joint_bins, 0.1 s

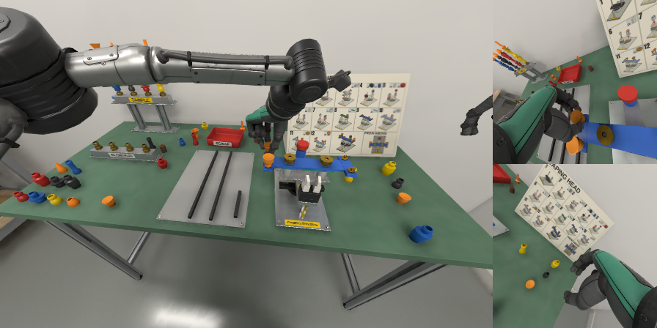R joints 145 81 -117 90 97 -72 -1, 527 -457 216, -1 0 -100, 99 17 -1, 40, tips 15 19 124, 23 74 126, 7 75 125, -10 41 66, -21 39 60. L joints 122 16 -99 95 75 -96 107, 528 0 159, 0 0 -100, -86 -51 0, 16, tips 15 -30 124, 24 -62 126, 5 -60 124, -10 -43 56, -22 -42 51. Torso joints 206. Base. Head 7 31. Camera 163 11 409, 75 10 -65, 12 -99 -2

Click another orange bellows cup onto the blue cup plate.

128 128 128 128 128 128 128 107 128 128 128 128 128 128 128 128 128 128 128 128 128 128 128 128 128 128 128 128 128 128 0 128 128 127 128 128 128 128 128 128 128 128 128 128 128 128 128 128 128 128 128 128
